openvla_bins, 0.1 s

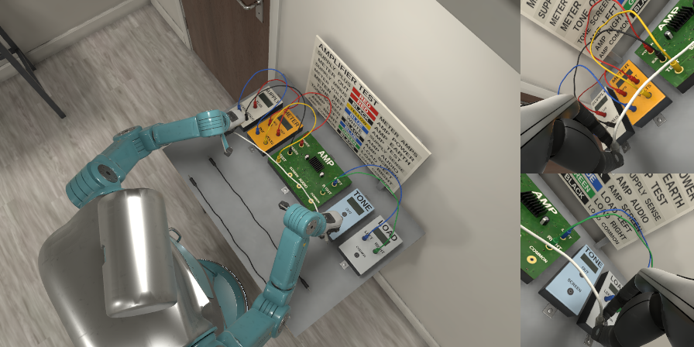R 193 177 1215, 3 58 82, 89 -39 25, 0, tips 15 36 124, 16 58 126, 6 44 64. L -98 -139 1338, -23 27 94, -69 64 -35, 1, tips 15 -36 125, 16 -58 125, 7 -45 65. Base. Camera 1348, 0 -36 -93

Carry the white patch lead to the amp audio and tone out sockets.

135 122 127 138 121 135 0 128 128 128 128 128 128 128 128 128 137 130 124 117 133 120 0 128 128 128 128 128 128 128 128 128 128 128 128
